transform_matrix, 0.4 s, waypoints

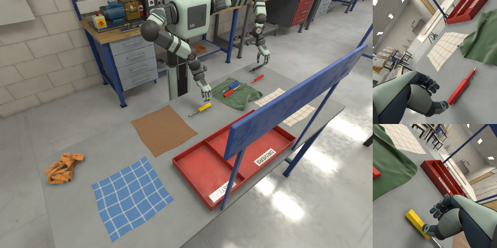R 485 -196 76, 0 -1 -100, 100 5 0, 26, tips 12 20 105, 18 59 105, 3 58 105, -10 59 102. L 443 331 113, 0 0 -100, -100 -4 0, 30, tips 13 -18 105, 17 -60 105, 4 -61 105, -11 -61 102. Base. Camera 1146 -794 770, -57 39 -72, 58 82 -1
right matrix: -0.045 0.999 0.004 0.485 0.999 0.045 -0.008 -0.196 -0.008 0.003 -1.000 0.076; gripper: 0.026; thumb: 0.012 0.020 0.105; index: 0.018 0.059 0.105; middle: 0.003 0.058 0.105; ring: -0.010 0.059 0.102
left matrix: 0.039 -0.999 0.002 0.443 -0.999 -0.039 0.002 0.331 -0.002 -0.003 -1.000 0.113; gripper: 0.030; thumb: 0.013 -0.018 0.105; index: 0.017 -0.060 0.105; middle: 0.004 -0.061 0.105; ring: -0.011 -0.061 0.102
base: 0.000 0.000 0.000

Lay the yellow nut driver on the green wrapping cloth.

right matrix: -0.043 0.999 0.004 0.485 0.999 0.043 -0.009 -0.205 -0.009 0.003 -1.000 0.075; thumb: 0.013 0.021 0.104; index: 0.018 0.058 0.105; ring: -0.010 0.060 0.102
left matrix: 0.039 -0.999 -0.003 0.444 -0.999 -0.039 0.000 0.332 0.000 0.003 -1.000 0.112; index: 0.017 -0.061 0.105; ring: -0.011 -0.060 0.102
